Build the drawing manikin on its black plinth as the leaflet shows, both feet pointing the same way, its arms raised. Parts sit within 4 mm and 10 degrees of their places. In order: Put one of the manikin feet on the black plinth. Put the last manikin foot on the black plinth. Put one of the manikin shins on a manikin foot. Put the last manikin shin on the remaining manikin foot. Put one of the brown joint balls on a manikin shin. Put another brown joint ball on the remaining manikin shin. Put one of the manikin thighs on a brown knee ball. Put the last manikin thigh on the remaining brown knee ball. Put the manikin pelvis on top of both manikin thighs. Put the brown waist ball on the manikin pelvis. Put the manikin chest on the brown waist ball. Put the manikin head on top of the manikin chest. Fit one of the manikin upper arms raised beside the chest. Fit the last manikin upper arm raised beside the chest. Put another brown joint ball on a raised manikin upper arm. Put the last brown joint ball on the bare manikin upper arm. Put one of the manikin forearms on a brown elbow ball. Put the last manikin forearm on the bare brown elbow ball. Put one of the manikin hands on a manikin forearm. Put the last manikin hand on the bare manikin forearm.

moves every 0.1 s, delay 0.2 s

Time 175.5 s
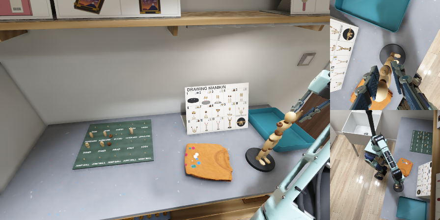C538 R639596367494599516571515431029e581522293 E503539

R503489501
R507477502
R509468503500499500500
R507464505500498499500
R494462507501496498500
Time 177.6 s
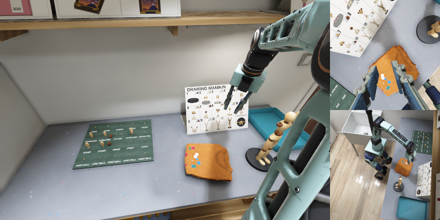C538 R569594377500598519586510450032e548505281 E503539

R448518508501496499500
R448519509500496499500
R449519510500496499500
R450520510501496499500e495506518
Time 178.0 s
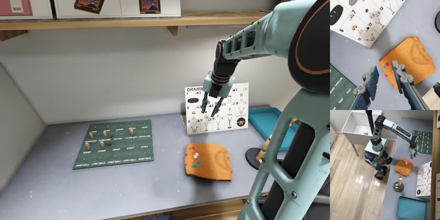C538 R546602380501598519589508455032e543505283 E503539

R449520510501496499500
R450521511500495500500
R450521512500493500500
R450521513500493499500
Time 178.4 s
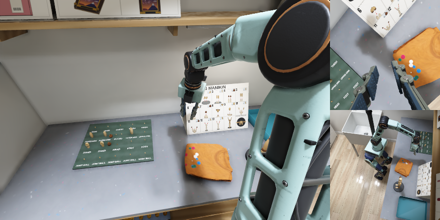C538 R524611384502598520591506460032e540508291 E503539

R450521514500493499500
R452522515500493500500
R453523515500493500500
R452523516500493499500
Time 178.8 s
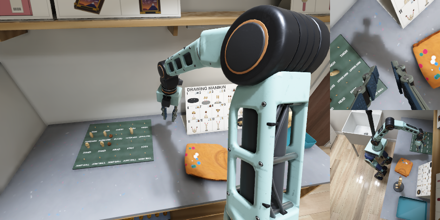C538 R502620389502598519595504469032e534514303 E503539

R452523517500493499500
R452523518500493500500
R454523517500494500500
R453524518500494500500
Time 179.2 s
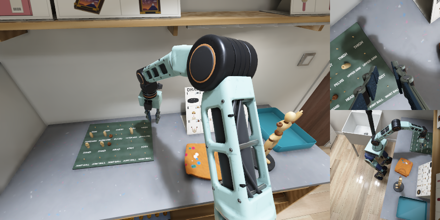C538 R481630396501598518598502479032e523525316 E503539

R453525518501495500500
R454526517501495500500
R458525515501495500500
R469523512501495500500
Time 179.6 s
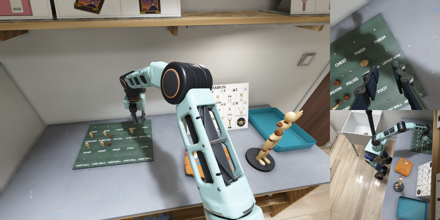C538 R460641404501599517599501488032e510541327 E503539

R482518508501496500500
R492509504
hold
hold
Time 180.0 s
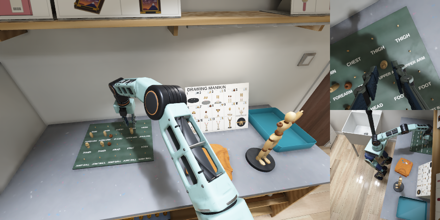C538 R447651408501599517600500494032e500556331 E503539

hold
R500510500e503506505
R500521499500499500500e501510506
R500528500
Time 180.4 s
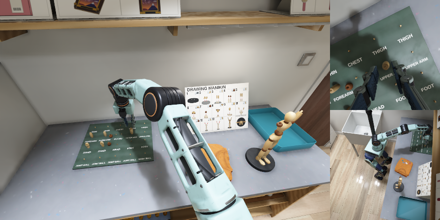C538 R446651409500598517600501495032e499557331 E503539

R499527500500500500500
R500520500
R501513500
R501505500
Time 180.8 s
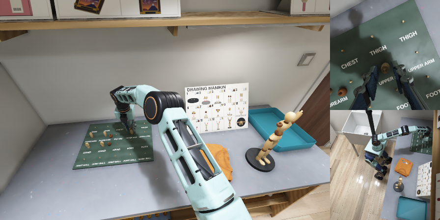C538 R446662409500599517600501495032e499562333 E503539

hold
R500500500
R500500500500500500468
hold
hold
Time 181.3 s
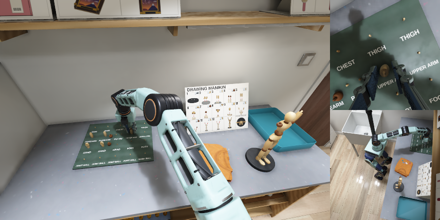C538 R446665409500598517600501495032e499564334 E503539

hold
hold
hold
hold
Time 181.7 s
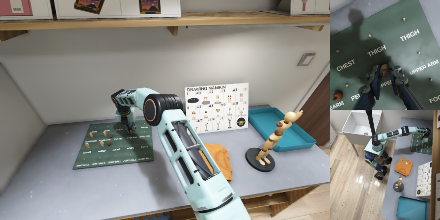C538 R446665409500599517600500495018e499564334 E503539

hold
R501489500500501500500
R504478499500503499500
R518470495500505498500
R533471491500507498500
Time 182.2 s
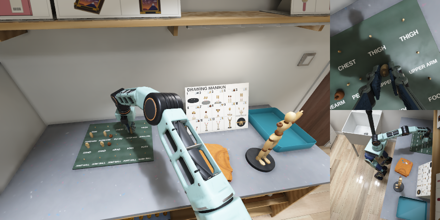C538 R447662409501598517600500494018e499563333 E503539

R543473488500507498500
R547476487500506498500
R548478486500506497500
R547479486499507497500
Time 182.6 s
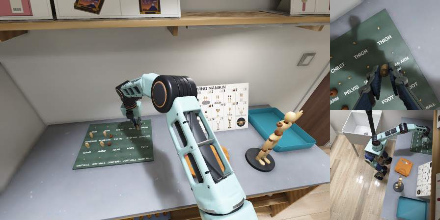C538 R461650405505598518599498485018e506548329 E503539

R547480487500508497500e524473485
R549480487500507497500e524474483
R548480486500507498500
R547480486500507498500
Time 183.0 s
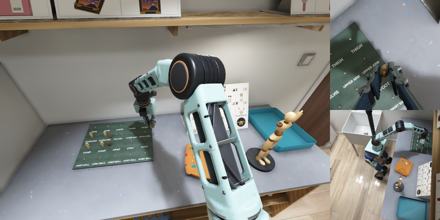C538 R482641399510598519597495475018e516533322 E503539

R547480487500507497500
R548480487500507497500
R547480487501507497500
R547480487501508497500
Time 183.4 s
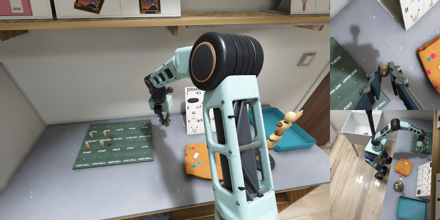C538 R503632393515597519593492465018e525522313 E503539

R547480487501508498500
R548480487501507498500
R548480487501507497500
R547480487501507497500
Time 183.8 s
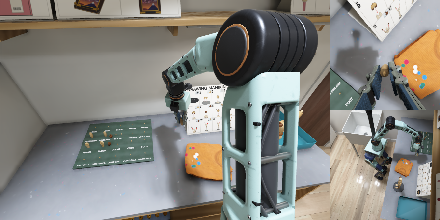C538 R523623388520596519589491455018e531514302 E503539

R547480487501507498500
R547480487502507498500
R547480487502507497500
R547480487502507497500
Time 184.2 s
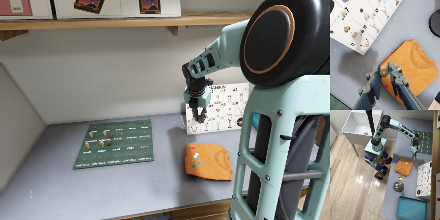C538 R544615382525595519583489445018e536508292 E503539

R547480487502507497500
R547480487502507497500
R547480486502507498500
R547481486502507498500
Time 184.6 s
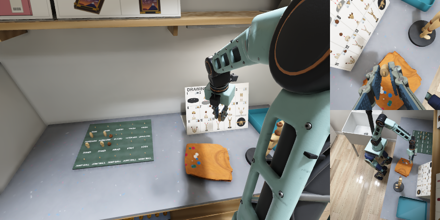C538 R565606376530593520577489437018e539505283 E503539

R547480487502507497500
R548480487502507497500
R548480487502506498500
R547481487502505498500
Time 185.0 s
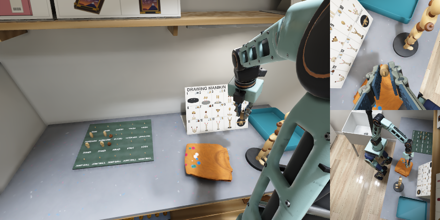C538 R586597371535592519569489429018e541503277 E503539

R548484487503506497500
R546488489503506497500
R534497492502505498500
R522503496502504498500
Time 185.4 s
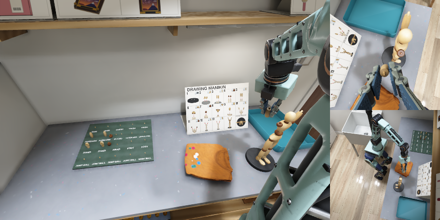C538 R607589365539590520563490423018e543503275 E503539

R510504499
hold
hold
hold
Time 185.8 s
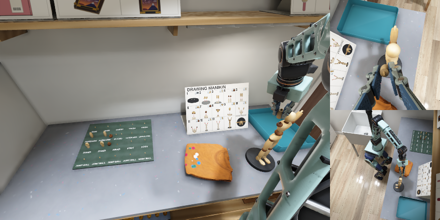C538 R615590364542589520559490420018e545503276 E503539

R501502497
R502505493
R502505493
R501504494499500500500
R501503497
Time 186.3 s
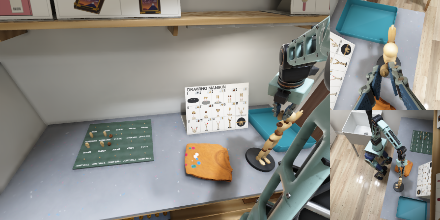C538 R615591362542589520559490420018e545503275 E503539

R501503499
R502504500
R502505500
R501506500
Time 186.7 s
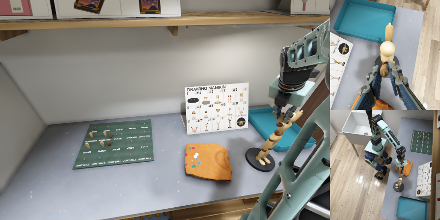C538 R616593361542589519559490420018e545503275 E503539

R501505500
R500503501
hold
R500500500
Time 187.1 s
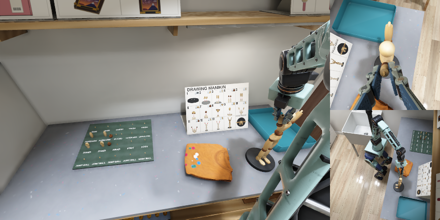C538 R617595361542589519559489420018e545503276 E503539

hold
hold
R500502500
R501503501
R501503501
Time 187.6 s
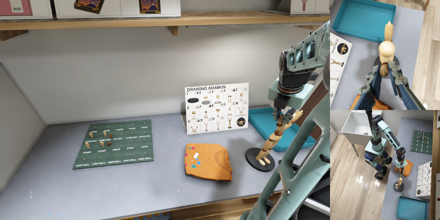C538 R617595361542589519559490420018e545503276 E503539

R501502500500500500510
hold
hold
hold
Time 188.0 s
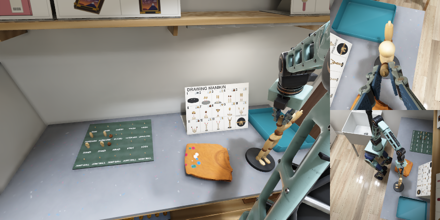C538 R617596361542589519559490420019e546504276 E503539

hold
hold
R496489499
R492478498
R489474498499497501500
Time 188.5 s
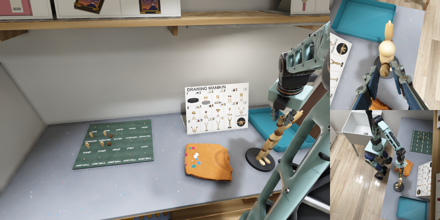C538 R617596361542589519559489420028e546504276 E503539

R485479499496493501500
R473489502494489501500
R459501505493486502500
R450510507493486502500
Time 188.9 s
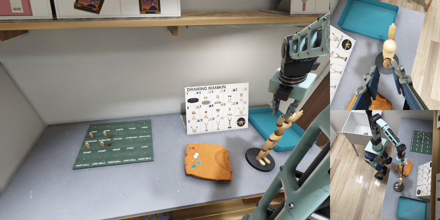C538 R611586360540590519565487425028e543502272 E503539

R448516507494488501506
R448518508495488501500
R447518508494486502500
R448518507494485503500
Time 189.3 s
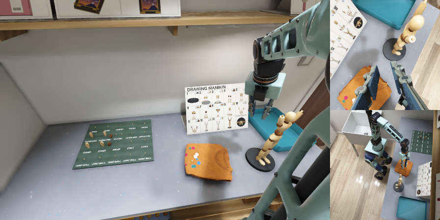C538 R589591363535592518578482441030e540502270 E503539

R448519507494485503500
R448519507494485503500
R448519508495485503500
R447519508495485503500
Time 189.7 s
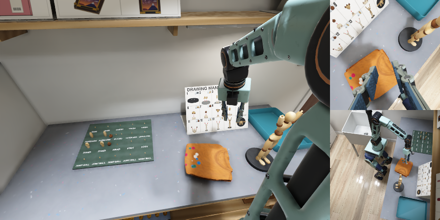C538 R567599366528595516590480461034e538502272 E503539

R448518508495485503500
R448518508496484503500e500504518
R448519508496484503500
R448519507496485503500
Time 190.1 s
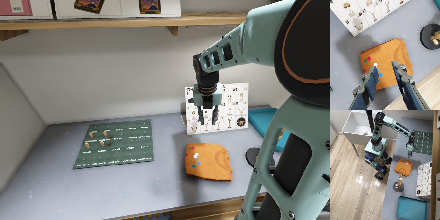C538 R544607369521597514597481484034e537503278 E503539

R447519508497484503500
R448518508497484503500
R449518507497485503500
R447518508497484503500
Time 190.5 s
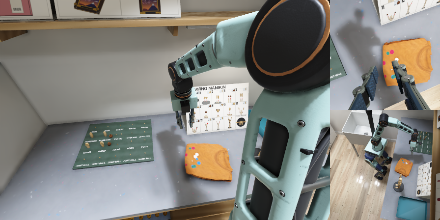C538 R521615372515598513598484508034e535506287 E503539

R447518508498484503500
R448518507498485503500
R449519507499484504500
R448519508499484504500
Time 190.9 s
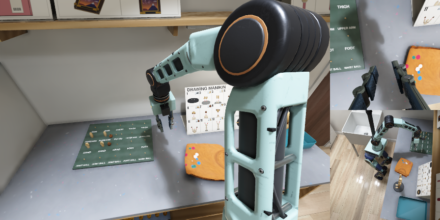C538 R498623375508599511594488532034e531512299 E503539

R448518508499484503500
R448518508499484503500
R448518507500484504500
R448518507500484504500
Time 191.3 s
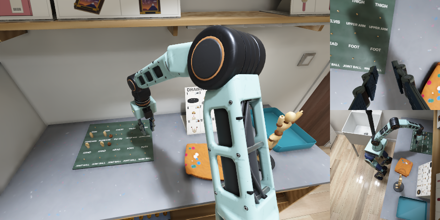C538 R475631378502600510584493554034e524520310 E503539

R447518508500484504500
R447519508500484504500
R448519508501485504500
R448519508501486504500
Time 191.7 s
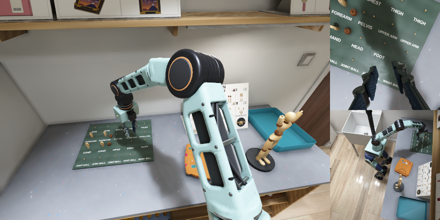C538 R452639382495600508569498572034e515531320 E503539

R448519508501487503500e474538515
R449522508502486504500
R454523507502486504500
R467522505502489503500
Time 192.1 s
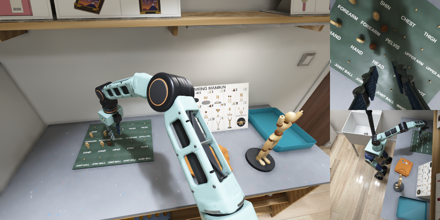C538 R430648384489599506552501585034e504546328 E503539

R481518503502492502500
R492510502
R498503501501499502500
hold
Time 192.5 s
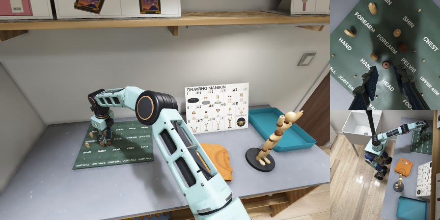C538 R417656386485599506539501592034e494560330 E503539

hold
R501508501
R501516501
R501521501
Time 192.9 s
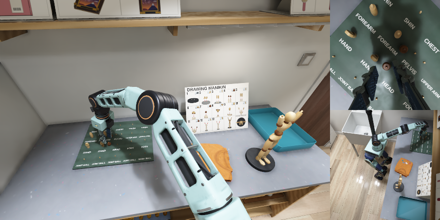C538 R417657386483598507539500592034e495560331 E503539

R500519501
R500516500
R499510500
hold
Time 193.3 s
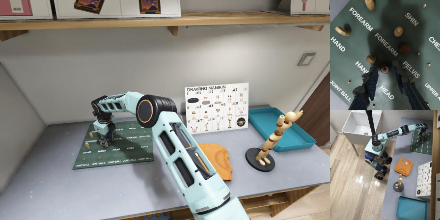C538 R417665387484598506539501592034e494565332 E503539

R500501500
R500500500500500500466
hold
hold
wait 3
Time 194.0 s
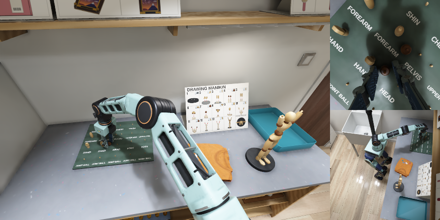C538 R417667387483598506539501592034e494566332 E503539

hold
hold
hold
hold
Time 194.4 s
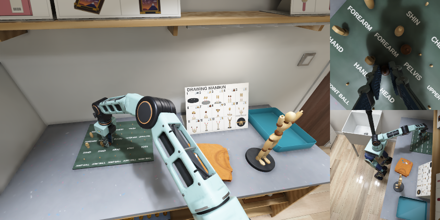C538 R417667387483598506539501592020e494566332 E503539

R502489500500500499500
R506476499500501499500
R521469497500502498500
R538470495500502497500
R548472494500502498500
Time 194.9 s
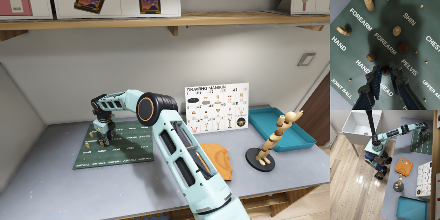C538 R419660386484599507540500592020e495562331 E503539

R551474493500502498500
R551477492500503497500e536464490
R552478492500503497500e534467487
R553479493500503497500e532470484
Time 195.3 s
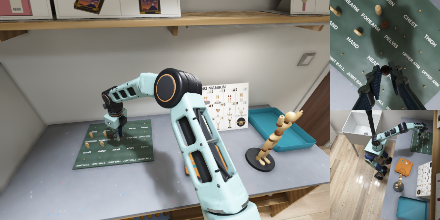C538 R439649384487599509543497590020e508544328 E503539

R553479493500503497500
R552478492500502497500
R551478492500502497500
R552479493500503497500
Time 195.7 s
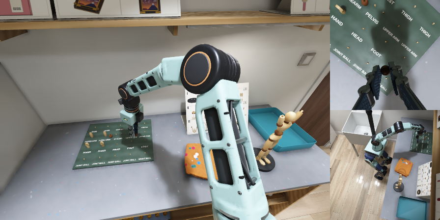C538 R462639381491599511546494588020e523529321 E503539

R553479493500503497500
R552479493500503497500
R551478493500503497500
R551478492500503497500
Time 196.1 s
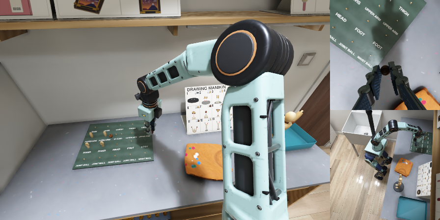C538 R484630378495599513549491586020e534518310 E503539

R551479492500502497500
R552479493500502497500
R552479493500503497500
R552479493501503497500
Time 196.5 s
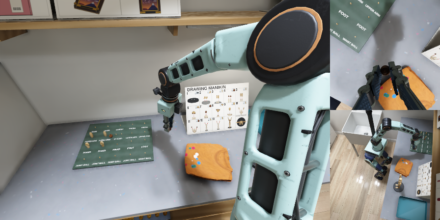C538 R507620374499599514552488585020e541511297 E503539

R552478492501503497500
R551478492501503497500
R551479493501503498500
R551479493501503498500
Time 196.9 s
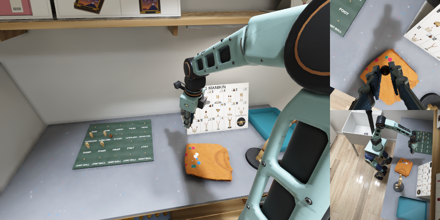C538 R529611371503599516555485582020e543505284 E503539

R552478493501503497500
R550479493501502497500
R551479493500502497500
R552478493501503497500
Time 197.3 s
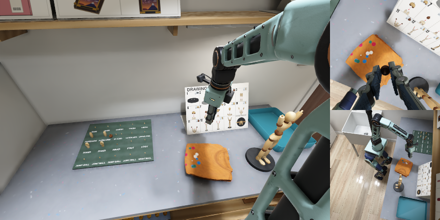C538 R552601368507598518558482579020e543503274 E503539

R551479493501503498500
R551479493501503497500
R551479493501503497500
R552479493501503497500
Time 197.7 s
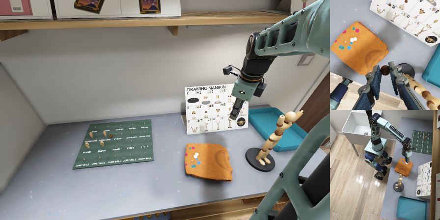C538 R574592365510598519560479577020e543502270 E503539

R551480493501502498500
R551483494502502498500
R549487494502502498500
R538495495501502498500e515502502
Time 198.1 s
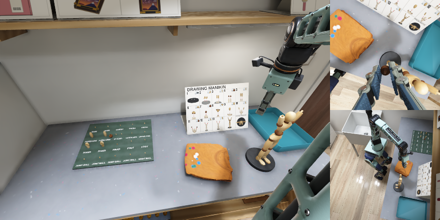C538 R597583362514597520562476574020e547503270 E503539

R525503498501502498500
R512505500
R503502500
hold
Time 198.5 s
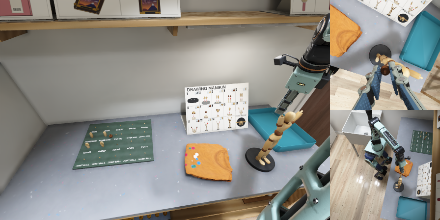C538 R611582361517596522564473572020e553504272 E503539

hold
R502502499
R505503498
R505503497499501500500
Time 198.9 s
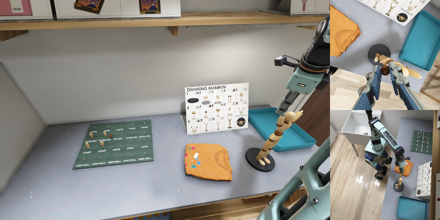C538 R612582361517596522564472572020e553504272 E503539

R504503498
R502503500
R502503500
R502503500
